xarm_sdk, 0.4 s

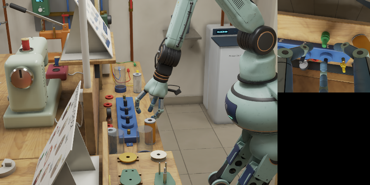R 437 98 52, 32 -8 -94, 41 91 7, 53, tips 0 -35 147, 29 17 146, -30 17 147. Base. Camera 603 1614 747, -8 -93 -37, -100 9 -2
arm.set_servo_cartesian([437.5, 97.8, 52.3, 176.0, 18.9, 154.4])
arm.set_gripper_position(317)
arm.move_thumb(0.0, -35.2, 146.5)
arm.move_index(29.4, 17.1, 146.5)
arm.move_middle(-29.9, 16.8, 146.5)
base.move(0.0, 0.0, 0.0)

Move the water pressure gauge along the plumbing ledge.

arm.set_servo_cartesian([450.9, 87.0, 78.3, 162.5, 12.4, 130.6])
arm.set_gripper_position(364)
arm.move_thumb(0.0, -38.2, 146.4)
arm.move_index(32.9, 19.2, 146.3)
arm.move_middle(-33.8, 18.8, 146.4)
base.move(-0.1, 0.1, 0.0)
